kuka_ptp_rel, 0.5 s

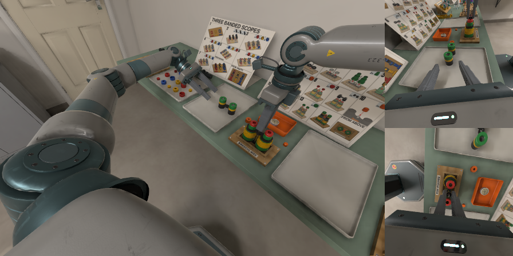R joints 111 5 -105 93 -69 77 3, 552 77 108, 0 0 -100, 98 -19 0, 15. L joints 66 58 -64 68 136 -80 96, 667 360 58, 7 -86 -50, -100 -9 0, 64. Torso joints 552. Base. Camera 118 51 495, 53 41 -74, 61 -79 0

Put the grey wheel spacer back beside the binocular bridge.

R: PTP_REL {A1 -0.66, A2 -0.10, A3 -0.41, A4 0.30, A5 -0.74, A6 -0.60, A7 0.41}
R: GRIP(0.0)
L: PTP_REL {A1 -0.01, A2 0.03, A3 0.01, A4 0.05, A5 0.01, A6 0.02, A7 0.00}
